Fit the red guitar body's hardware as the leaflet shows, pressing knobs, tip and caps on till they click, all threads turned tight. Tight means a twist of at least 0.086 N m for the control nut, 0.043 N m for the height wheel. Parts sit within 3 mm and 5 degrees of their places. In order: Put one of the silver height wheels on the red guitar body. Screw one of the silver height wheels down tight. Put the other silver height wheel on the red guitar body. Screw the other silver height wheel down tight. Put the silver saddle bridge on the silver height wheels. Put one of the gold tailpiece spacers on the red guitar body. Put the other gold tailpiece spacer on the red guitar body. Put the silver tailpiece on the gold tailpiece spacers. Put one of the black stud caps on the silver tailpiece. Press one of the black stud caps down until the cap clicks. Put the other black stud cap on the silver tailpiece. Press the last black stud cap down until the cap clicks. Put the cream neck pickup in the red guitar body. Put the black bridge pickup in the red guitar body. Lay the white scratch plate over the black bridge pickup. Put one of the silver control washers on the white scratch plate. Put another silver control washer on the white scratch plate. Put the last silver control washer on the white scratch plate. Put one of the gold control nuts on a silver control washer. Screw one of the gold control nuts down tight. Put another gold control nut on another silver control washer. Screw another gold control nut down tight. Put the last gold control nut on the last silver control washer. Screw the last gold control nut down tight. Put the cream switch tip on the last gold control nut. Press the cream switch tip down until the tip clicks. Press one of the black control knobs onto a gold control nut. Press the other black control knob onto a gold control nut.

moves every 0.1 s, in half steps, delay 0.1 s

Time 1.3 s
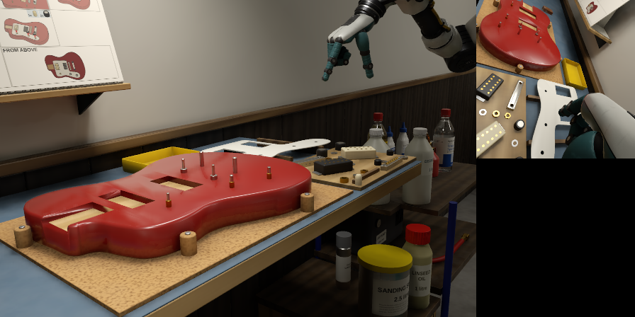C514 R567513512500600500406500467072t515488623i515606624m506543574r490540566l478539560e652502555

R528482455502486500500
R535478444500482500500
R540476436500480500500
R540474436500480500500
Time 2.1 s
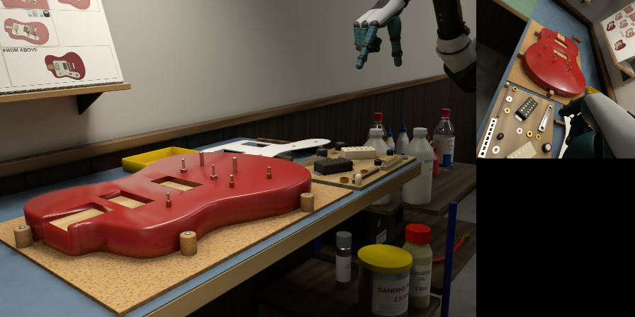C514 R579506492500600500415500447072t515488623i515606624m506543574r490540566l479539560e648514532

R508494487
hold
hold
hold
hold
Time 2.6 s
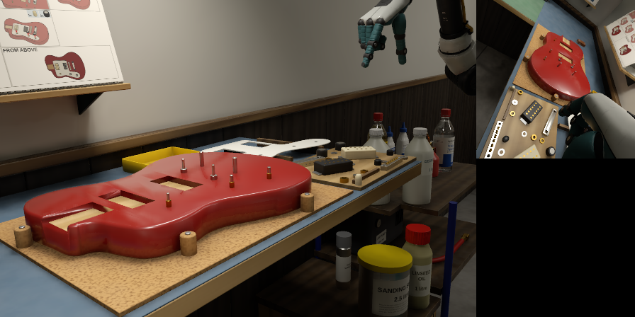C514 R580505491500600500416500445072t515488623i515606624m506543574r490540566l479539560e647515530

hold
R503496494
R503494492
hold
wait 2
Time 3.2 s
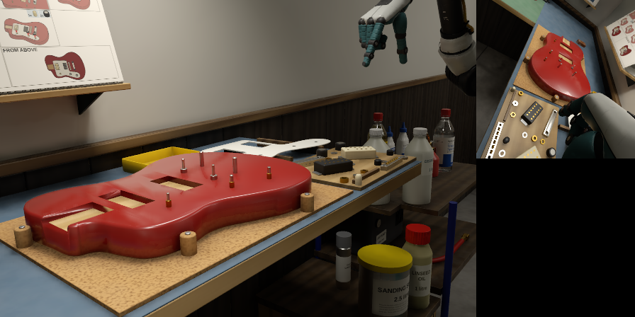C514 R580505490500600500416500445072t515488623i515606624m506543574r490540566l479539560e647515528

R504502499t500510502i500490502
R506508499500502500500t500512501i500489501
R508518499500506502500t500513501i500487500
R512528497500508502500t500509497i500489492
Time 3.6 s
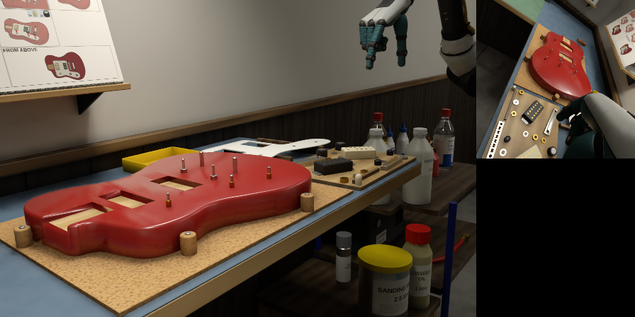C514 R581507491500600500415500447054t515500625i515593625m506543574r490540566l479539560e649516529

R515536496500508500500t500510491i500487484
R517538496500508500500t501513483i501489484
R514538498502510500500i501490490
R514540498502510500500t500511490i501489497
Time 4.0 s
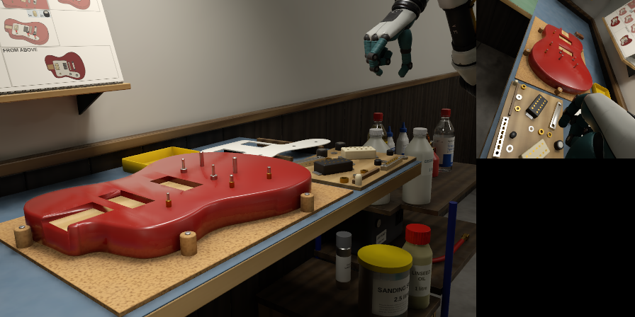C514 R584515490500600500412500452030t517515610i516577608m506543574r490540566l479539560e657521525

R514540498500510500500t500510497i500495500
R514540498500510500500t501506499i501495500
R514540498500510500500
R514540498500508500500i500497500
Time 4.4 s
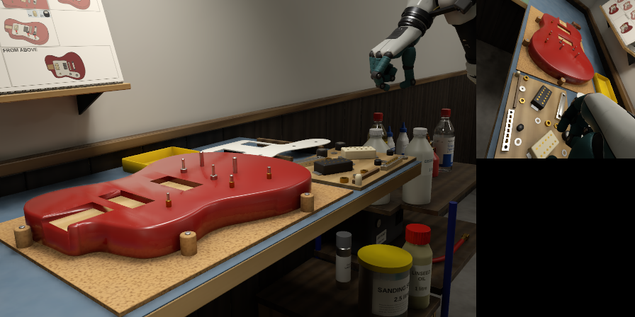C514 R586523490500600500409500458018t517523607i517570608m506543574r490540566l479539560e664525522

R512540497500508500500
R512540499502510500500t500503500
R512540497502510500500t499501499i500497499
R512542497500510500500t500506498i501493497m500500498r500500497l501501498
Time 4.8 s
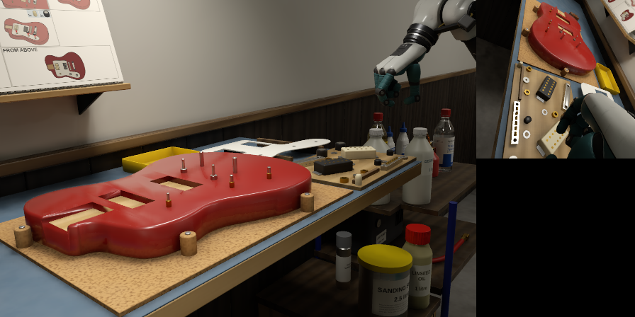C514 R589533491500600500407500464015t517525606i517567608m506543574r490540566l479539560e675528516

R510542497500510500500t500501499i500498499m500501500r500500499l500501500
R510542499500510500500t500501501i499503501m500500501r500500501
R508540497500508500500t500499501l500500501
R506540499500508502500i500502501r500500501
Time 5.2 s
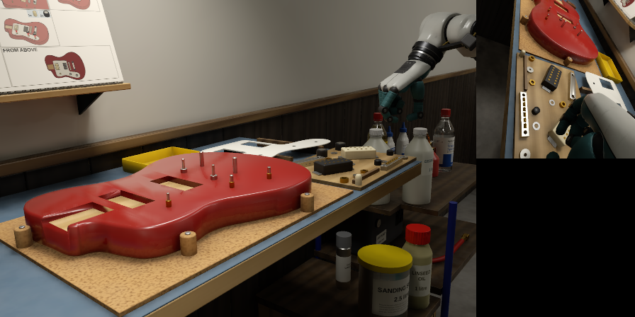C514 R591540491500600500405500470013t517527606i517566607m506544574r490540566l478539560e681529513

R506538499502508502500
R504536499502508500500
R502526496500506500500
R500516498500504500500
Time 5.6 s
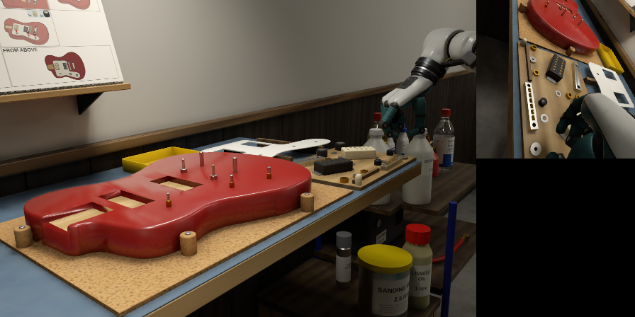C514 R591549491500600500403500476014t517527606i518567608m506543574r490540566l479539560e687530510

hold
hold
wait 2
R502496496500498500500
R503496494500496500500
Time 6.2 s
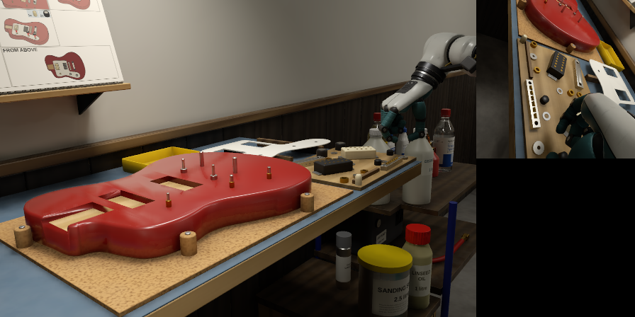C514 R591550491500600500403500476014t517527606i518567608m506543574r490540566l479539560e688530510

R501500492500492500500
R501502490500490500500
R501502492500490500500
R500502496500492500500
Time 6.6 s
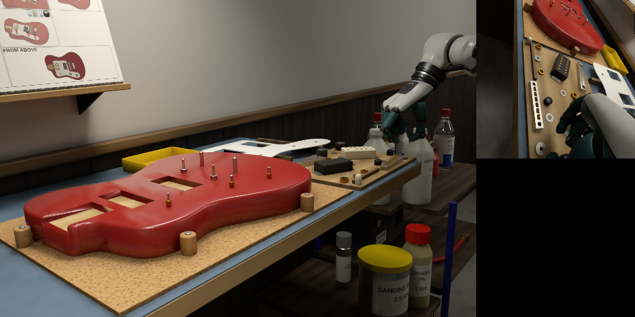C514 R592550489500600500404500471014t517527606i518567608m506543574r490540566l479539560e688530511

hold
hold
hold
R500498496
R500500496
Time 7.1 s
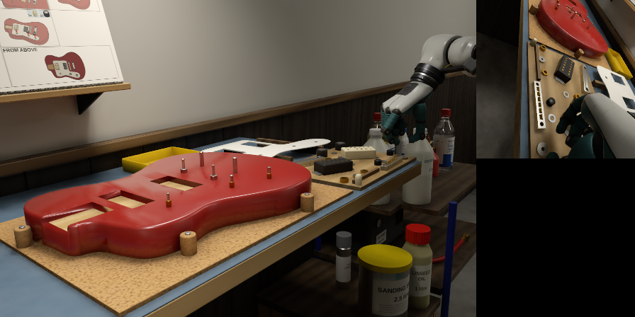C514 R592551489500600500405500469014t517527606i518567608m506543574r490540566l479539560e688529511

R500504498
R500506498
R500506498
R500506498
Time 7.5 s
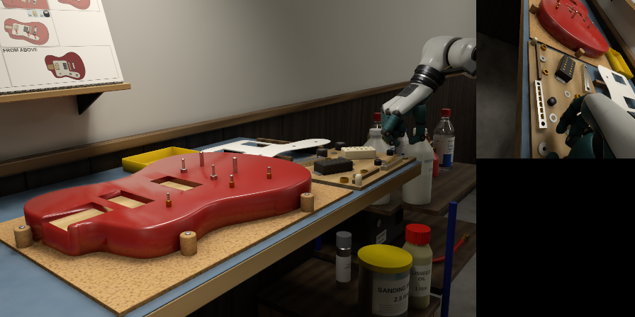C514 R592552489500600500405500469014t517527606i518567608m506543574r490540566l479539560e688529511

R500508498
R500510498
R500510498
R502510498
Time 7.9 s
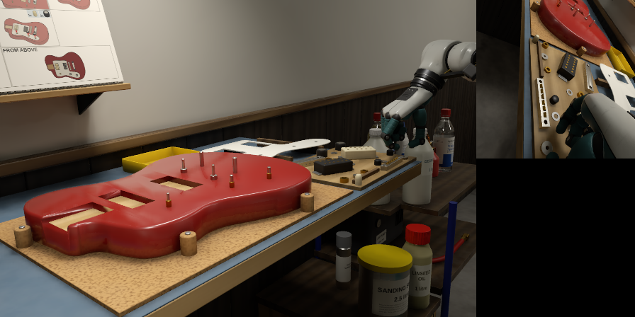C514 R592554489500600500405500469014t517527606i518567608m506543574r490540566l479539560e689529511

R500510498
R500508498
R500508498
R500510498
